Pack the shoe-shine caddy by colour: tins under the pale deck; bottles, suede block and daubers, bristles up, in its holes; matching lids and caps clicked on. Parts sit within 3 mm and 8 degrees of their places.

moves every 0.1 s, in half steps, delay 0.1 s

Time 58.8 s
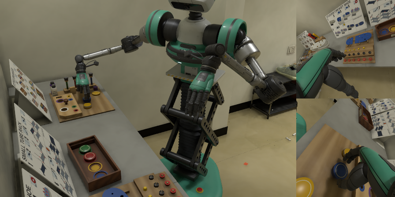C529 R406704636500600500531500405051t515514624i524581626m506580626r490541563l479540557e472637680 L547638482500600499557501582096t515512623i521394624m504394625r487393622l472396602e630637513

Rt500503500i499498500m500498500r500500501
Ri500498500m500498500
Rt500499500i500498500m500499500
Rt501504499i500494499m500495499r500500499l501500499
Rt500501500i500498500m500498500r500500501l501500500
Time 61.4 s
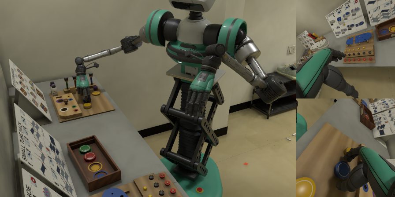C529 R406708636500600500531500405066t515507624i524588625m506588625r490540566l478539560e471638679 L547638482500600499557501582096t515512623i521394624m504394625r487393622l472396602e630637513

R500502500
hold
Rt500503500i500497500m500497500
Rt500505500i500495500m500495500
Rt500505500i500495500
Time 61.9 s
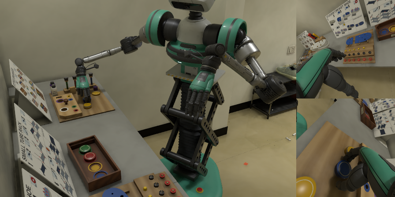C529 R406710636500600500531500405065t515507624i524587625m506587625r490540566l478539560e471638679 L547638482500600499557501582096t515512623i521394624m504394625r487393622l472396602e630637513

Rt500505500i500495500m500495500
Rt500504500i500495500m500495500
Rt500504500i500495500m500495500
Rt500504500i500495500m500495500
Rt500501500i500499500m501500500
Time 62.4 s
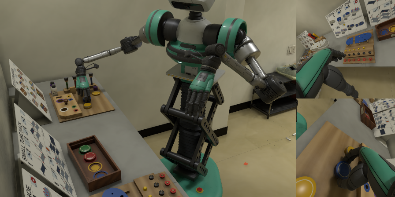C529 R406710636500600500531500405050t515513624i524578625m506579625r490540566l478539560e471638679 L547638482500600499557501582096t515512623i521394624m504394625r487393622l472396602e630637513

Rt501507500i500498500m500498500r500500499l500500499
Rt501514498i499495499m500495499r500500497l501500497
R500496500t501519497i499492499m499492498
R500480500500506500500t501517497m500492498r500500497
R500464500500514500500t501517498i499490499m500490498r500500497l501501497
